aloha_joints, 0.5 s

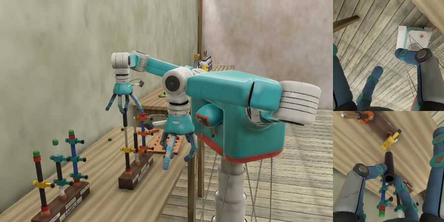R joints 99 55 -71 100 108 -96 12, 441 -172 366, -1 0 -100, 57 82 -1, 13, tips 0 -12 123, 81 0 120, 0 14 123, -82 0 119. L joints 92 90 -71 114 -69 95 5, 389 360 367, 0 0 -100, 75 -66 0, 30, tips 0 22 123, 96 0 109, 0 -22 123, -96 0 108. Torso joints 430. Base. Camera 666 1101 728, -30 -91 -28, -95 32 -2
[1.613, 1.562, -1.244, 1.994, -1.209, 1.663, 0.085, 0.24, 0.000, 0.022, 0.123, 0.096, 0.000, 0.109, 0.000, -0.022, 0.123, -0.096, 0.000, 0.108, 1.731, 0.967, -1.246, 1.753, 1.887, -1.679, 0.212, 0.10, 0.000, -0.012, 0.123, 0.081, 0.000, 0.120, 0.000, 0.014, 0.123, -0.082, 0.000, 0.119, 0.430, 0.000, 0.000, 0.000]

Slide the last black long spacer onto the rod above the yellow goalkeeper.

[1.615, 1.561, -1.244, 1.992, -1.208, 1.664, 0.085, 0.24, 0.000, 0.022, 0.123, 0.096, 0.000, 0.108, 0.000, -0.022, 0.123, -0.096, 0.000, 0.108, 1.632, 0.959, -1.313, 1.822, 1.786, -1.560, 0.237, 0.00, 0.000, -0.007, 0.120, 0.081, 0.000, 0.119, 0.000, 0.007, 0.120, -0.087, 0.000, 0.116, 0.430, 0.000, 0.000, 0.000]
